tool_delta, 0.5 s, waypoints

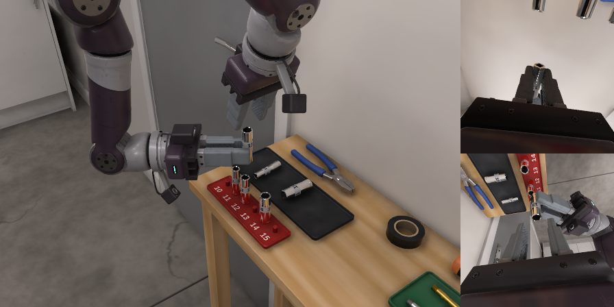R 15 379 612, -20 92 34, -83 3 -55, 36. L 8 452 613, 100 -2 -7, 7 -2 100, 17. Camera 607, -2 60 80, 100 3 0

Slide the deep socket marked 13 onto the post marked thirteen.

R516500531498499500500 L500500500500500500483
